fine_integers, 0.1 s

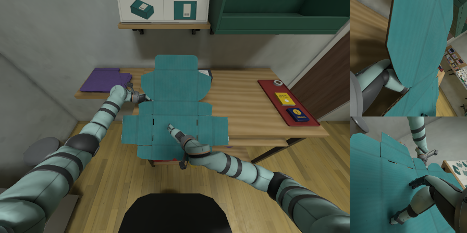R 441 -5 794, 49 0 -87, 63 69 35, 81, tips 15 -9 103, 18 91 103, 4 90 104. L 591 77 869, -52 -85 -11, -80 44 40, 3, tips 12 -32 104, 17 -48 105, 3 -48 105. Base. Head 0 43. Camera 165 1 1313, 60 0 -80, 0 -100 0
44119,-521,79353,10440,24471,2724,8060,1533,-933,10324,1768,9051,10342,383,9030,10376,59079,7747,86895,11153,-12790,4489,311,1229,-3221,10402,1746,-4800,10502,325,-4784,10543,0,0,0,5,7468

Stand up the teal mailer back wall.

44579,-724,78801,11163,26019,1572,8060,1333,-1133,10224,1759,9117,10346,412,8688,10590,58984,7590,86208,10696,-13275,4762,449,1329,-3021,10502,1745,-4820,10508,327,-4773,10471,0,-4,-1,-2,7463
